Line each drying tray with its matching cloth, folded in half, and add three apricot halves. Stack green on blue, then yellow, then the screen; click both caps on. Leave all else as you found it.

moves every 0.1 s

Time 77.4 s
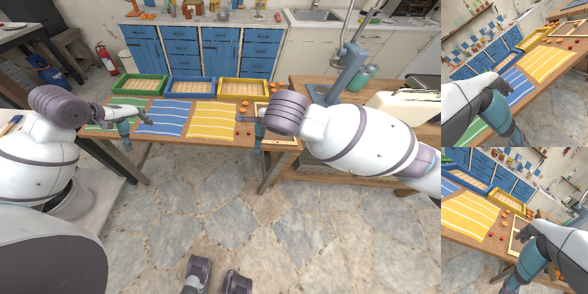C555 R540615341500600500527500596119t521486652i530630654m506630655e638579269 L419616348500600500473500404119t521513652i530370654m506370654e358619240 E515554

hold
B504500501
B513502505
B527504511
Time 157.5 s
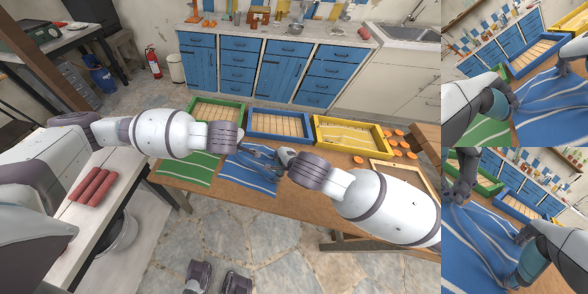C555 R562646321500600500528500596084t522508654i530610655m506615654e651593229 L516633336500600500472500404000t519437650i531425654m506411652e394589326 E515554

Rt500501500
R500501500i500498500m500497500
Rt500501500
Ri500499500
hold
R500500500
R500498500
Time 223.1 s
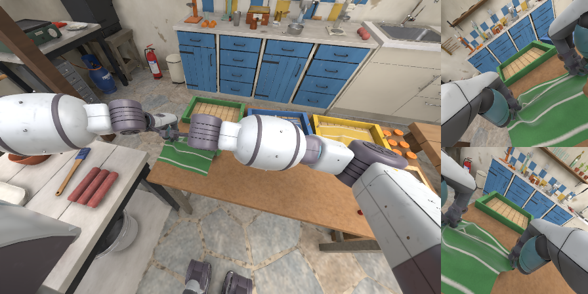C555 R494629340500600500528500596000t518549652i529558653m505562654e600592296 L450630353500600500472500404000t514446650i532438655m506426653e338551282 E515554

R501500501
hold
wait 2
L499499500
R501499500
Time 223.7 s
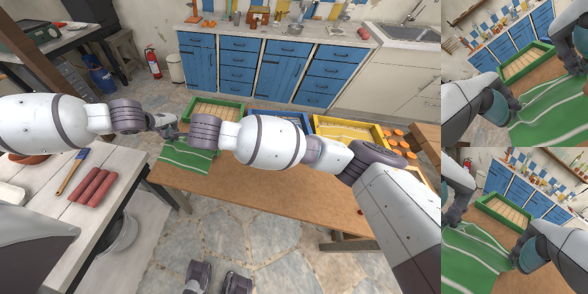C555 R494629341500600500528500596000t518549652i529558653m505562654e600592296 L450630353500600500472500404000t514446650i532438655m506426653e338551282 E515554

R500498500499500500500 L499497500
R500495500 L499494501
R500492500 L499490501
R500488500 L500486501500500499500
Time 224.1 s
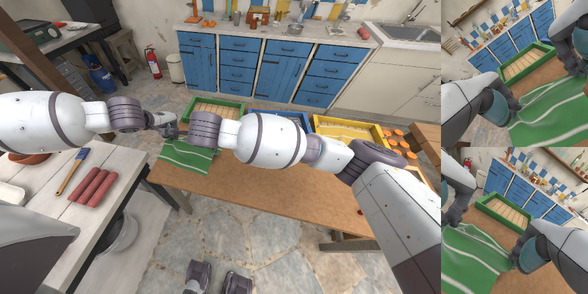C555 R494627340500600499528501596000t518549652i529558653m505562653e600591296 L450628353500600500472500404000t514446650i532438655m506426653e338550282 E515554

R500483500e499490505 L500482500
R500479500e500486507 L500478500
R500474500e501476511 L500474501
R500472500e503467515 L500471501
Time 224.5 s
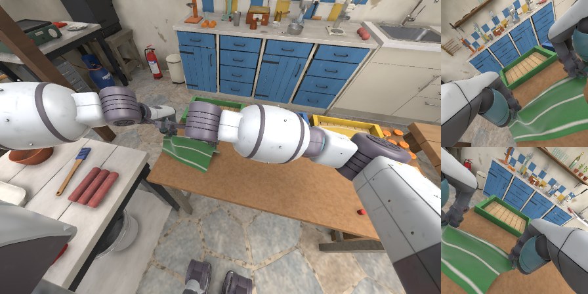C555 R494620340500600499528501596000t518549652i529558653m505562653e599586299 L450620353500600500472500404000t514446650i532438655m506426653e337548281 E515554

R501469502500499500500e505458516 L500470502
R502471503e506458513 L501471503
R504474508e508457510 L503474508499499500500
R507477513e509457508 L506477512
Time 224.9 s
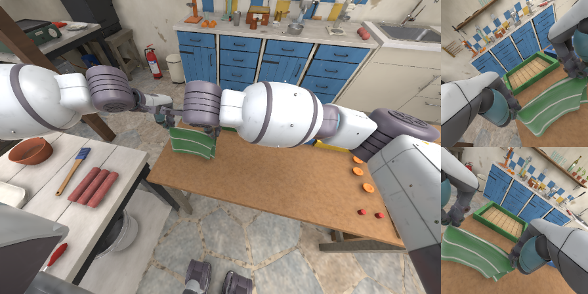C555 R495608342500600500527500596000t518549652i529558653m505562653e602570304 L451608355500600500472500404000t514446650i532438655m506426653e337546281 E515554

R510480519e510467504 L508481518
R512482522e510479500 L510483521
R512484524500499500500e510486497 L511484523501499500500
R513485524 L511485523
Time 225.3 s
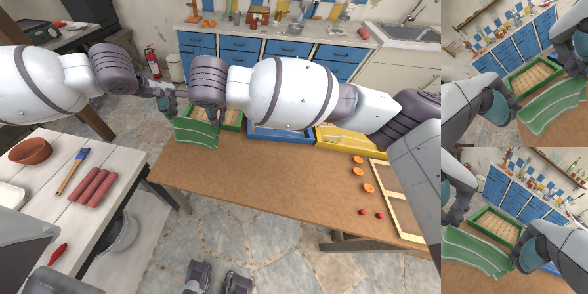C555 R499601350500600499527501596000t518549652i529558653m505562653e605560305 L455601362500600499473499404000t514446650i532438655m506426653e341548288 E515554

R513485524500499500500 L511486522
R512486523500499500500 L510487521500499500500
R510489519 L508489518
R508491515 L506491514
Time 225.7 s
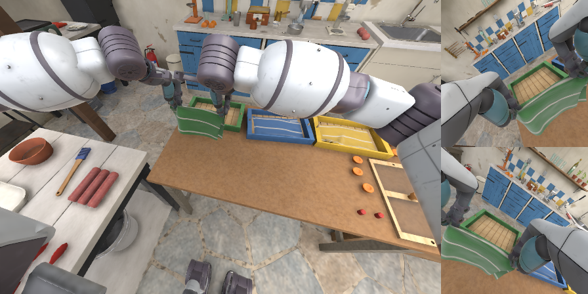C555 R503596358500600499525501597000t518549652i529558653m505562653e608557304 L459596370501600499475500403000t514446650i532438655m506426653e346551296 E515554

R505495509 L504494508
R503496505 Le502498503
L500499501
hold
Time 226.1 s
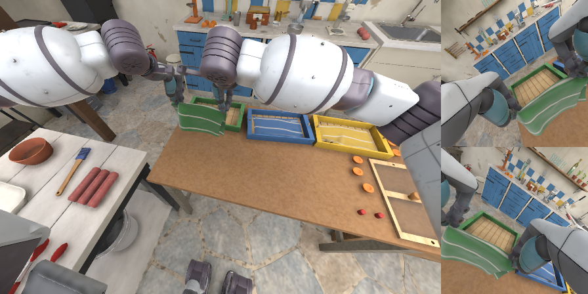C555 R504594361500600499525501597000t518549652i529558653m505562653e608556304 L460594373501600500475500403000t514446650i532438655m506426653e348551298 E515554

hold
hold
hold
hold
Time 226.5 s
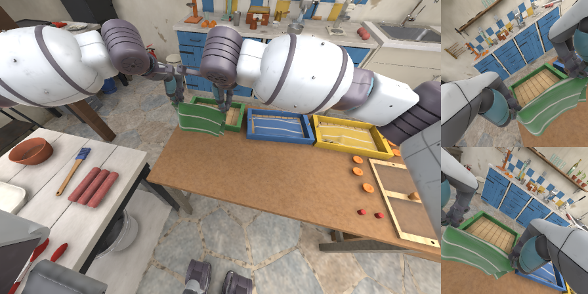C555 R504594361500600499525501597000t518549652i529558653m505562653e608556304 L460594373501600500475500403000t514446650i532438655m506426653e348551298 E515554

hold
hold
hold
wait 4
R501500501 L500501501
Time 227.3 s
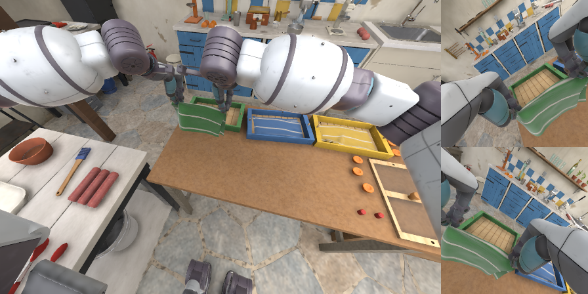C555 R504594361500600500525501597000t518549652i529558653m505562653e608556304 L460594373501600500475500403000t514446650i532438655m506426653e348551299 E515554

R502500503 L501500503
R505500508502500499500e503496499 L503500508501500500500
R508500515503500499500e504495499 L506500515503501500500
R511500523504501499500e505495498 L510500523505501499500
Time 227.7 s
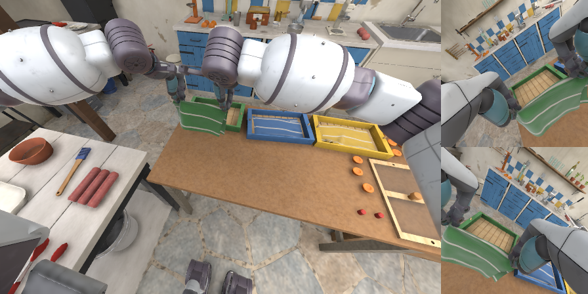C555 R506594364501600502525498597000t518549652i529558653m505562653e609555304 L461594376501600501475501403000t514446650i532438655m506426653e350551301 E515554

R514500528505501499500e504497498 L513500529506501499500
R515499532507501498500e504496498 L515500534506501498500
R516500534507501498500e504498498 L515501535506502498500
R516499535507501498500e502497499 L515500536507502498500
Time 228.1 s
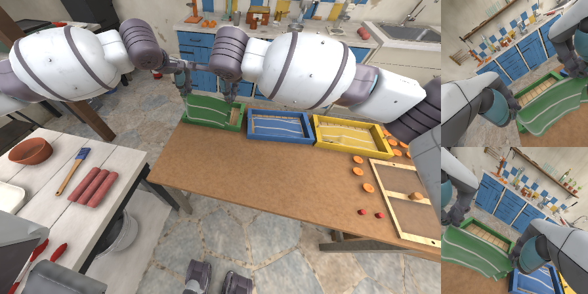C555 R511594376503600509526491596000t518549652i529558653m505562653e610553303 L467594389503600509473509404000t514446650i532438655m506426653e355555307 E515554

R516500535507501498500e502499499 L515500536507501499500e516506517
R515501535507501498500e501500500 L515501536507501498500e516506516
R515501535507501499500 L514501537507501498500e516506515
R514501536506501499500 L513502537507501498500
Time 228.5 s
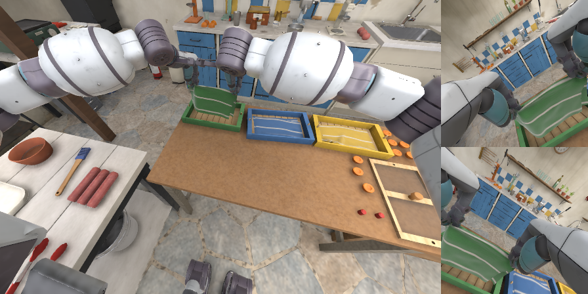C555 R517594390505598517527482594000t518549652i529558653m505562653e610553303 L473594403505598517472518406000t514446650i532439655m506426653e362557314 E515554

R513501537506501498500 L512503537506501498500
R512503537506501498500e494500504 L511504537506501498500
R512503537506501498500e494500504 L511503538506501498500
R512503537506501498500e495500503 L511503538506501498500
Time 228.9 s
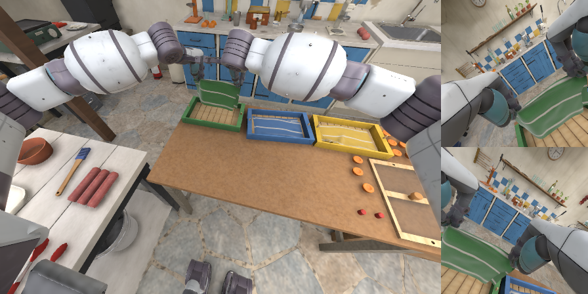C555 R522595405508597524528475593000t518549652i529558653m505562653e608553304 L479595418507597524471525407000t514446650i532439655m506426653e369561320 E515554

R513502537506501498500e494501503 L511502538506501498500
R513502537507501499500e492503504 L511503538507500498500
R512502536506501499500e492503504 L511503538507500498500
R512503536506500498500e490503505 L511503537506501499500
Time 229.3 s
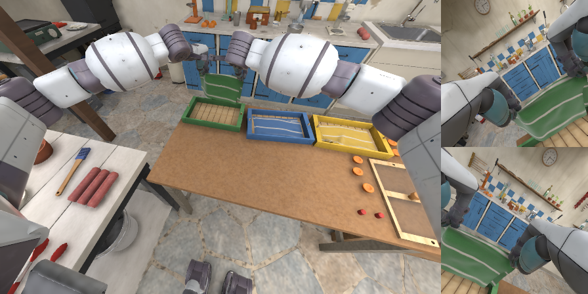C555 R526596420510595531529468590000t518549652i529558653m505562653e605553306 L483596434510595531472532410000t514446650i532439655m506426653e377564325 E515554

R512503537506500498500e489503505 L511503537506501499500
R512504535506501498500e488505505 L510504536506501498500
R511506532506501499500e489504505 L510507533506501498500
R509511526505500499500 L507511527505501498500
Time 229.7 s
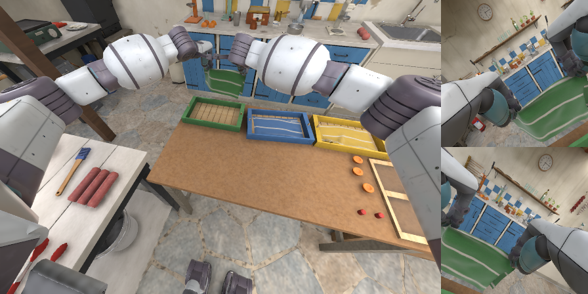C555 R531597434512592537529461588000t518549652i529558653m505562653e600555308 L488597448512592537471539412000t514446650i532439655m506426653e386566330 E515554

R507515519504500499500 L505515519504500499500
R504521510 L502520511
R502524504 L501524504e503509499
R501524499 L498525498
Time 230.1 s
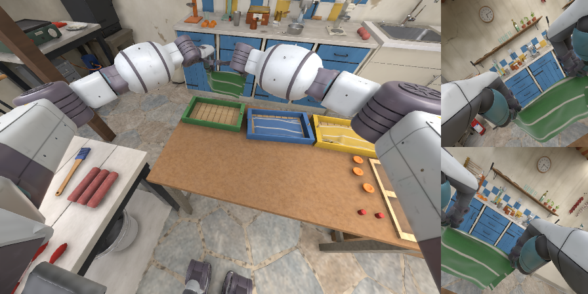C555 R533604439513591540528458586000t518549652i529558653m505562653e597559309 L490604453513591539471541414000t514446650i532439655m506426653e390570331 E515554

R499524494 L497523494
R498520489e504509496 L496520488
R497517485e506508495 L495517484
R496514481e507507495 L494514481
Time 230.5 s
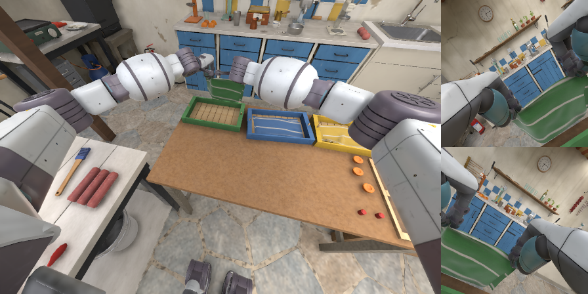C555 R532612435513591540528458586000t518549652i529558653m505562653e598563307 L489612450513591540471542414000t514446650i532439655m506426653e387574329 E515554

R495514479e507508495 L493514479
R495512479e507507495 L493513478
R495512479e507507495 L493512478
R495512480e506507495 L493511479
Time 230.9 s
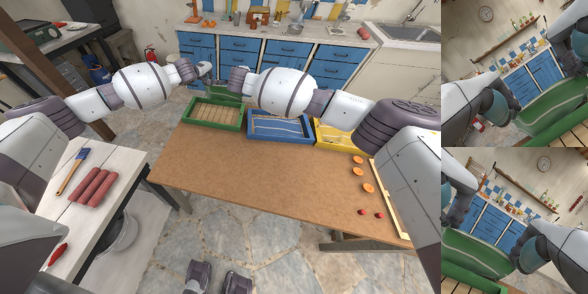C555 R529617427513591540528458586000t518549652i529558653m505562653e602566305 L487617442513591540471542414000t514446650i532439655m506426653e382576324 E515554

R495511481e506507495 L493511480
R495510481e505507496 L493510481
R495509482e504506496 L493510482
R496509483e504506496 L494510482
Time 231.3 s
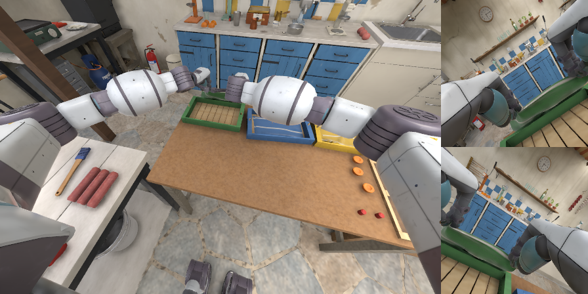C555 R527621420513591540528458586000t518549652i529558653m505562653e604569303 L484621434513591540471542414000t514446650i532439655m506426653e377578320 E515554

R496509483e504505496 L494509482
R496511482 L494511481
R496509483 L494509482
R496509483 L494509482
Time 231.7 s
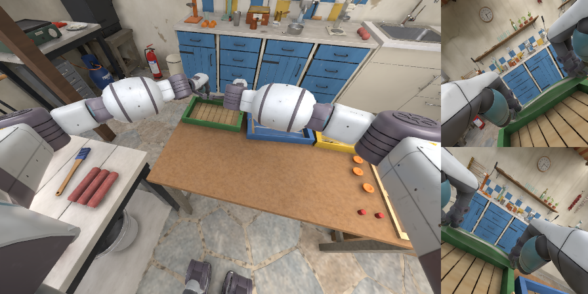C555 R525625413513591540529458586000t518549652i529558653m505562653e605572301 L482625427513591540471542414000t514446650i532439655m506426653e373579316 E515554

R495509483 L494510482
R495509483e502505497 L494509482
R496509483e502504498 L494509482
R496508484e502504498 L494508484
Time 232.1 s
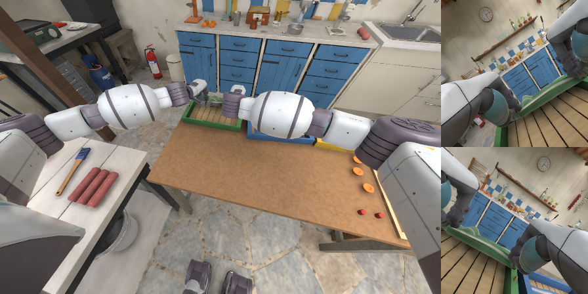C555 R523628406513591541528457586000t518549652i529558653m505562653e607574300 L480628420513591540471542414000t514446650i532439655m506426653e369580312 E515554

R496508485e502505497 L494508484
R496506486e501504497 L495506485
R497505486e501504497 L495505486
R497506486e501504498 L495506486
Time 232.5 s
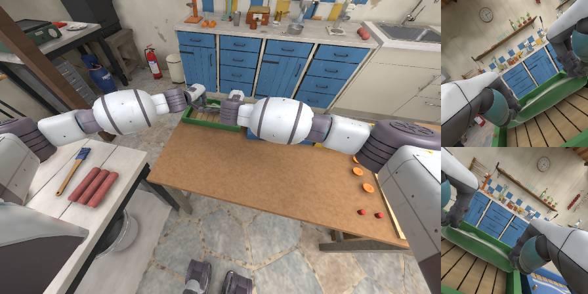C555 R521631400513591540529458586000t518549652i529558653m505562653e607576299 L478631415513591540471542414000t514446650i532439655m506426653e366581309 E515554

R496506486 L495506486
R496506487 L495505486
R496505487 L494505486
R496505487 L495505486
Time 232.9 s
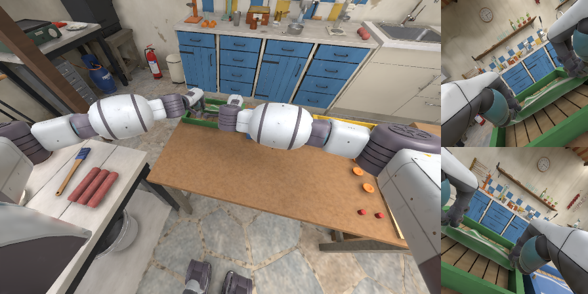C555 R520633395513591540528458586000t518549652i529558653m505562653e608578297 L477633409513591540471542414000t514446650i532439655m506426653e363581306 E515554

R496504487 L495505487
R497504490 L496505489
R498503493e500500500 L497504491e495496496
R499502496
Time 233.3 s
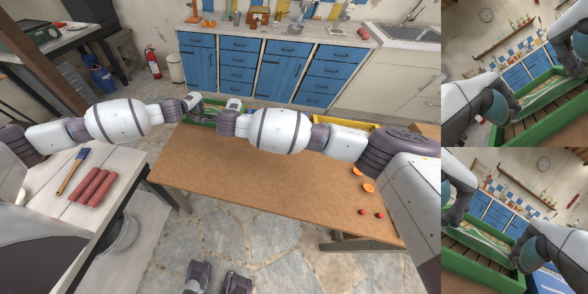C555 R518634391513591540529458586000t518549652i529558653m505562653e608580297 L475634405513591540471542414000t514446650i532439655m506426653e361581303 E515554

hold
hold
hold
L498500499
R500500500
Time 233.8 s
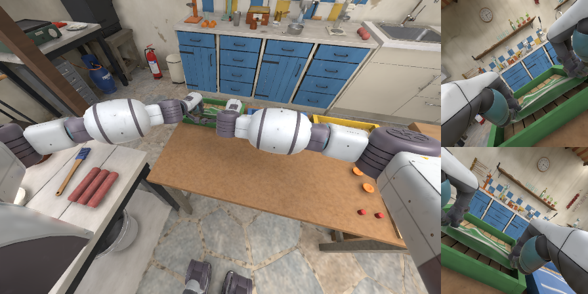C555 R518635390513591540529458586000t518549652i529558653m505562653e608580297 L475635405513591540471542414000t514446650i532439655m506426653e360580303 E515554

hold
hold
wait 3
Rt506523491i499487494m501495497 Lt510482493i497516493m500505498
Rt504508496i500501499m501505499 Lt508497498i498502498m500500499
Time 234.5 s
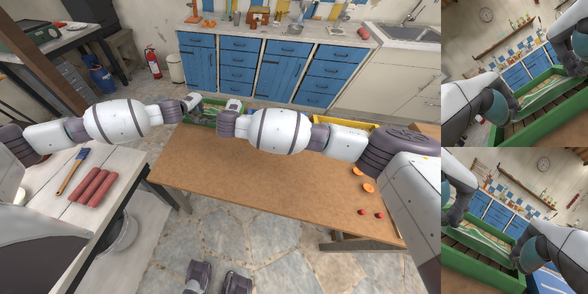C555 R518635390513591540529458586000t517549652i526560654m506562653e608580297 L475635404513591540471542414000t514447650i531439654m506426653e360580303 E515554

Rt504491500i501515501m500513500 L499500500t507513502i498486500m500494501
Rt505485502i503519502 Lt508519503m500492501
Rt503486502i501515501m500514502 Lt507520504i499480500m500493502
Ri501510500 Lt502510502i500489500m500497501
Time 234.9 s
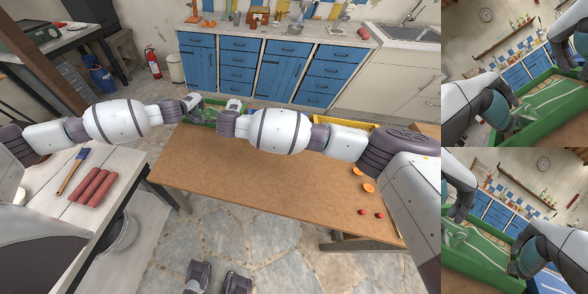C555 R518635390513591540529458586021t521536653i529578655m506578654e608580297 L475635404513591540471542414025t522466653i530421654m506418654e360580303 E515554

Lt500502500i500495500
hold
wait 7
L500499501
hold
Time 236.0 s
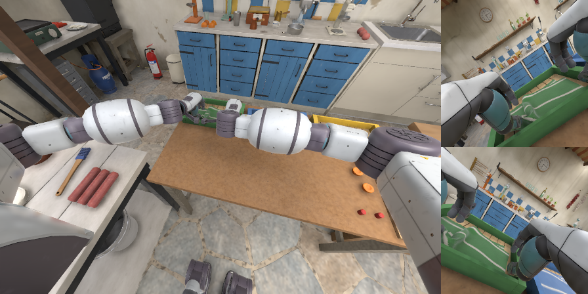C555 R518635390513591540529458586026t521535653i530581655m506581655e608580297 L475635404513591540471542414026t522465653i530419654m506418655e360580303 E515554

hold
R500499501
L500499500
R500497501499500500500 L500497501
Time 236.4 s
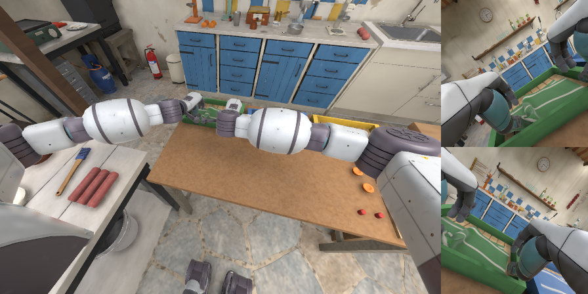C555 R518634390513591540529458586026t521535653i530581655m506581655e608580297 L475634405513591540471542414026t522465653i530419654m506418655e360580303 E515554

R499495500498500500500 L499494501499500500500
R499490500497500500500 L498491500497500500500
R499487500496500501500 L497488500496499501500
R500485501495499502500 L497486500495499502500
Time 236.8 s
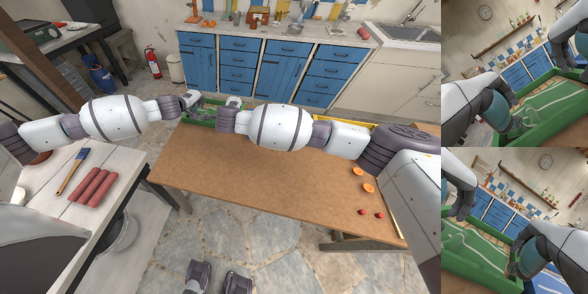C555 R518631390513592537529461588026t521535653i530581655m506581655e608578298 L474631405512592537471539413026t522465653i530419654m506418655e360578304 E515554

R500485501494499502500e504487503 L497484499493499502500
R500484501491499503500e503484504 L496484499491499503500
R498482501488498503500 L495482499488498503500
R498481501486498504500 L493482498486498504500
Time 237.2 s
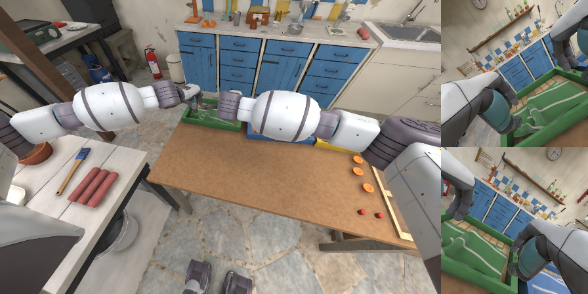C555 R517625390509596526528473592026t521535653i530581655m506581655e609572299 L472625404508596526472528408026t522465653i530419654m506418655e360572307 E515554

R498482500484498505500 L492482497484497505500
R498483500484498505500 L493483497484498505500
R498484500486498504500 L494485498486498504500
R498489500490498503500e498489505 L496489499489499503500
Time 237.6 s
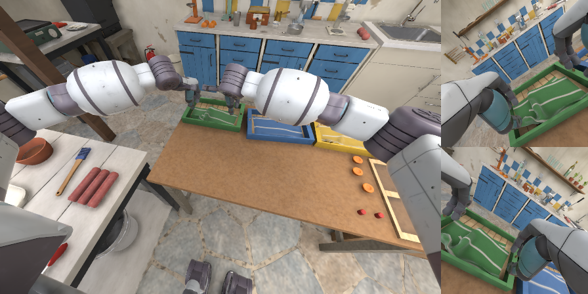C555 R516619389502600506526494596026t521535653i530581655m506581655e608568301 L469619402502600506474507404026t522465653i530419654m506418655e362567311 E515554

R498494500494499502500 L497494499493499502500e504492507
R499497500 L498496500
L499498500
hold
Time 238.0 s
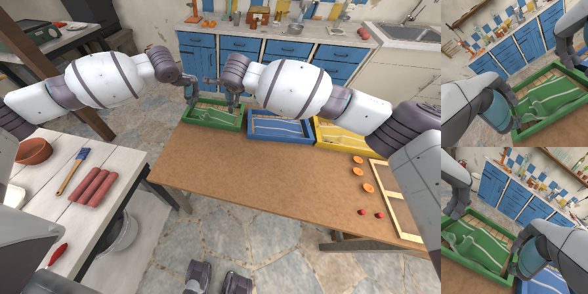C555 R516617389500600500525500597026t521535653i530581655m506581655e608565302 L468617401500600500474500403026t522465653i530419654m506418655e363565313 E515554

hold
hold
L500502502t500502500i500498500m500498500
L501503504
L501508511m500499500
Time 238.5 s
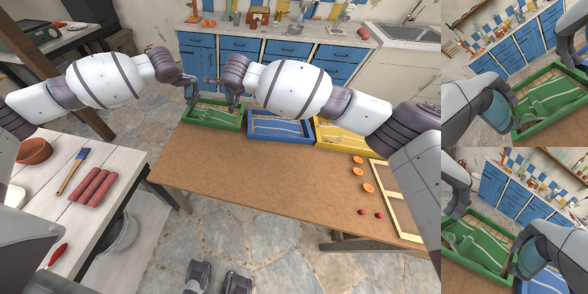C555 R516617389500600500526500597026t521535653i530581655m506581655e608565302 L468617402500600500474500403029t522467653i530417654m506417655e364565313 E515554

L501512517
L501517523
L502517525
L502518525
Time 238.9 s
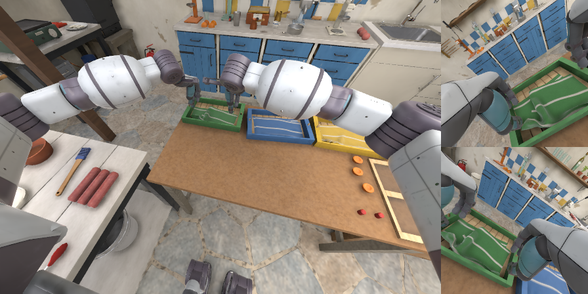C555 R516617389501600500526500597026t521535653i530581655m506581655e608565302 L469623410500600500474500403030t522467653i530417654m506417655e368568316 E515554

L502517524
L501518522501499500500
L501517519
L500518512e508505505
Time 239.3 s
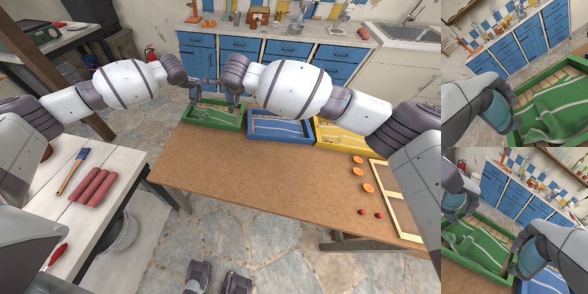C555 R516617389501600500526500597026t521535653i530581655m506581655e608565302 L469630419500600500475500403030t522467653i530417654m506417655e373572320 E515554

L500518506
L500518502
L500518500500500500500
L500517499
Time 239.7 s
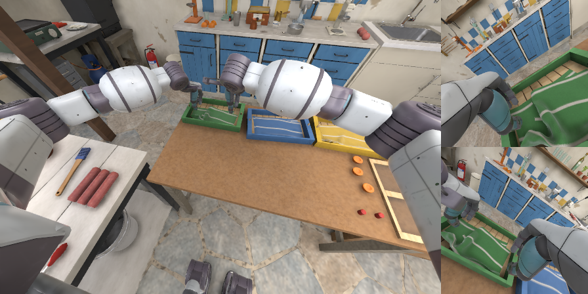C555 R516617389501600500526500597026t521535653i530581655m506581655e608565302 L469637421500600500475500403030t522467653i530417654m506417655e375574320 E515554

L500515499
L500510500
L500506500
hold
